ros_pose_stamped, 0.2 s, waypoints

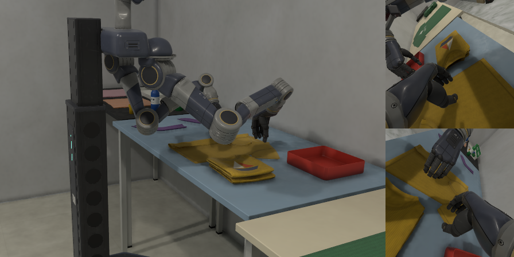R 511 -239 101, 7 0 -100, 8 100 0, 38, tips 15 20 124, 21 73 125, 4 73 125, -13 74 122, -27 75 110. L 390 -94 77, 1 1 -100, -6 100 1, 36, tips 15 -21 124, 21 -72 125, 4 -72 125, -12 -73 121, -27 -75 109. Base. Camera -499 -1603 564, 45 86 -25, 89 -46 2
right_pose: {position: {x: 0.5112, y: -0.2394, z: 0.1008}, orientation: {x: 0.038, y: 0.999, z: -0.001, w: 0.034}}
right_gripper: {position: 0.0380}
right_thumb: {thumb_x: 0.0147, thumb_y: 0.0203, thumb_z: 0.1241}
right_index: {index_x: 0.0209, index_y: 0.0734, index_z: 0.1251}
right_middle: {middle_x: 0.0037, middle_y: 0.0731, middle_z: 0.1252}
right_ring: {ring_x: -0.0127, ring_y: 0.0736, ring_z: 0.1218}
right_little: {little_x: -0.0273, little_y: 0.0753, little_z: 0.1096}
left_pose: {position: {x: 0.3904, y: -0.0941, z: 0.0770}, orientation: {x: -0.030, y: 1.000, z: 0.004, w: 0.005}}
left_gripper: {position: 0.0360}
left_thumb: {thumb_x: 0.0150, thumb_y: -0.0212, thumb_z: 0.1243}
left_index: {index_x: 0.0210, index_y: -0.0719, index_z: 0.1254}
left_middle: {middle_x: 0.0038, middle_y: -0.0725, middle_z: 0.1252}
left_ring: {ring_x: -0.0122, ring_y: -0.0729, ring_z: 0.1213}
left_little: {little_x: -0.0275, little_y: -0.0751, little_z: 0.1090}
base: {forward: 0.0000, left: 0.0000, turn_left: 0.000}

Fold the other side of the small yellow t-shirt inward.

right_pose: {position: {x: 0.5291, y: -0.2341, z: 0.0970}, orientation: {x: 0.029, y: 0.999, z: -0.003, w: 0.037}}
right_gripper: {position: 0.0382}
right_thumb: {thumb_x: 0.0148, thumb_y: 0.0208, thumb_z: 0.1242}
right_index: {index_x: 0.0209, index_y: 0.0727, index_z: 0.1253}
right_middle: {middle_x: 0.0038, middle_y: 0.0732, middle_z: 0.1251}
right_ring: {ring_x: -0.0127, ring_y: 0.0730, ring_z: 0.1218}
right_little: {little_x: -0.0271, little_y: 0.0746, little_z: 0.1095}
left_pose: {position: {x: 0.3619, y: -0.1031, z: 0.0755}, orientation: {x: -0.029, y: 1.000, z: 0.005, w: 0.003}}
left_gripper: {position: 0.0364}
left_thumb: {thumb_x: 0.0150, thumb_y: -0.0209, thumb_z: 0.1244}
left_middle: {middle_x: 0.0037, middle_y: -0.0732, middle_z: 0.1249}
left_ring: {ring_x: -0.0120, ring_y: -0.0733, ring_z: 0.1212}
left_little: {little_x: -0.0272, little_y: -0.0749, little_z: 0.1091}
base: {forward: 0.0001, left: -0.0001, turn_left: 0.000}
